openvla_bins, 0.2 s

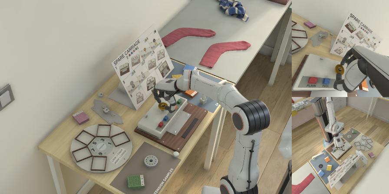R 85 44 1833, -3 71 70, -61 -57 55, 22, tips 23 37 156, 24 96 157, 9 64 89, -14 61 79, -31 60 72. Base. Camera 1391, 1 -72 -70

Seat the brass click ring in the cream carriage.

128 129 129 128 128 128 14 128 128 128 128 128 128 128 128 128 128 128 128 128 128 128 128 128 128
